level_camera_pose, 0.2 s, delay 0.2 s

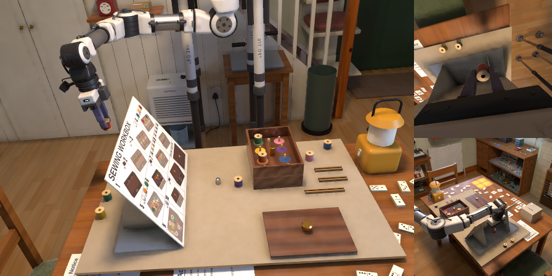R -371 535 928, 12 99 -1, -1 1 100, 27. Base. Camera 789, -5 56 83, 100 9 0
R407634482512599499499501600027 B500500500

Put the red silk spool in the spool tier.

R413614481512599500498500600022
